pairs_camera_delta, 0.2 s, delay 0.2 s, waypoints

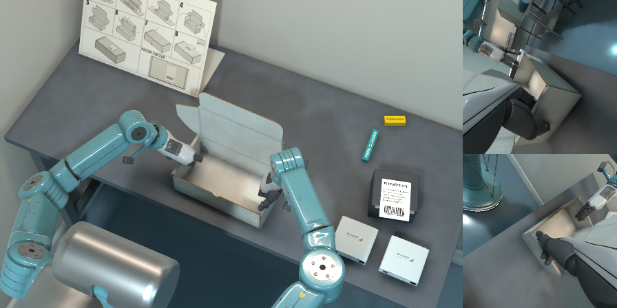R 150 114 1750, 55 43 72, -77 -7 64, 0, tips 64 96 80, 23 81 105, 5 82 111. L -119 15 1876, 18 17 97, -91 -35 23, 5, tips 15 -35 124, 21 -54 125, 4 -56 125. Base. Camera 2454, -1 -52 -85

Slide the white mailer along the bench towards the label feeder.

R: position x=+48 y=-23 z=+15 rotation rx=-0.3 ry=+0.4 rz=+0.1 thumb thumb_x=+0 thumb_y=+1 thumb_z=-1 index index_x=+0 index_y=+1 index_z=+0 middle middle_x=+0 middle_y=+2 middle_z=+0 | L: position x=+47 y=-22 z=+13 rotation rx=-0.1 ry=-0.3 rz=+0.0 grip=-5 thumb thumb_x=+2 thumb_y=-11 thumb_z=-4 index index_x=+0 index_y=+7 index_z=-3 middle middle_x=+0 middle_y=+4 middle_z=-2 | base forward=+0 left=-1 turn_left=+0.0
